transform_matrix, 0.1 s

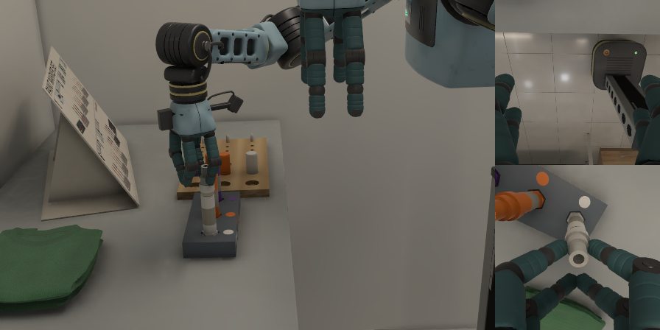R 481 32 144, -1 0 -100, -46 89 0, 15, tips 19 -15 131, 19 16 131, -19 5 129, -19 -7 129. L 292 361 377, 0 0 -100, 0 -100 0, 112, tips 19 66 131, 19 -66 131, -19 -66 131, -19 66 131. Base. Camera 362 1048 560, 3 -93 -37, -100 -2 -4
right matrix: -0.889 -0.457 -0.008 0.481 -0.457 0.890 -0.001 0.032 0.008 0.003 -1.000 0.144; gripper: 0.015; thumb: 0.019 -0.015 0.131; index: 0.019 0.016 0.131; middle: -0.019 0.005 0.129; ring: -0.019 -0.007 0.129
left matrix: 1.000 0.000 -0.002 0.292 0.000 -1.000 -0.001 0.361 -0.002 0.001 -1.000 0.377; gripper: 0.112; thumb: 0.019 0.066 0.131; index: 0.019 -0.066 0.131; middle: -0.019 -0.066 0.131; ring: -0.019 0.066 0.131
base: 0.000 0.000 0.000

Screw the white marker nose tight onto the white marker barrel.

right matrix: -0.935 -0.354 -0.008 0.482 -0.354 0.935 -0.001 0.030 0.008 0.002 -1.000 0.143; gripper: 0.000; thumb: 0.019 -0.007 0.127; index: 0.019 0.002 0.126; middle: -0.019 -0.002 0.126; ring: -0.019 0.000 0.126
left matrix: 1.000 0.000 -0.002 0.292 0.000 -1.000 0.000 0.361 -0.002 0.000 -1.000 0.377
